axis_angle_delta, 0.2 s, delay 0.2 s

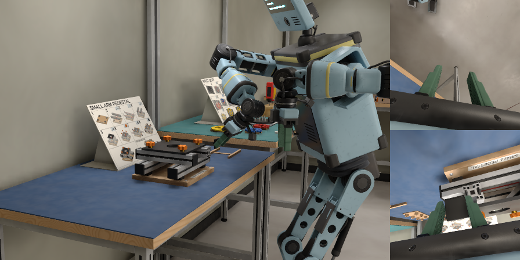R 407 -42 125, 52 -42 -75, 62 79 -1, 39. L 301 416 211, 0 0 -100, 3 100 0, 48. Base. Camera 823 1861 525, -16 -97 -17, -99 16 1

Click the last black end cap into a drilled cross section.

right position: 2.3 3.3 -0.2; rotation: -0.16 -0.40 0.90 5.0; gripper: 2.9
left position: 0.0 0.0 0.0; rotation: -1.00 -0.04 -0.07 0.1
base: 0.0 0.0 0.0
